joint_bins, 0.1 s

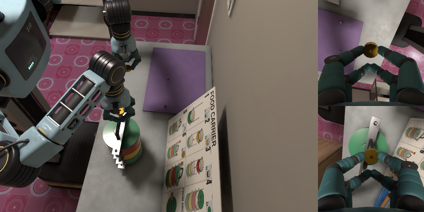R joints 93 48 -76 104 -83 105 -139, 458 -190 262, 0 1 -100, 96 27 0, 19, tips 19 -17 130, 19 19 130, -19 5 126, -19 -5 126. L joints 107 22 -91 95 -74 94 -92, 441 31 261, 0 0 -100, -96 -27 0, 20, tips 19 17 129, 19 -18 130, -19 -5 126, -19 5 126. Torso joints 690. Base. Camera 618 -573 916, -5 55 -83, 100 10 0

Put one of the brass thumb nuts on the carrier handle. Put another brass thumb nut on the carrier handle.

128 128 128 128 128 128 128 10 128 128 128 128 128 128 128 128 128 128 128 128 128 128 128 128 128 128 128 10 128 128 128 128 128 128 128 128 128 128 128 128 128 128 108 128
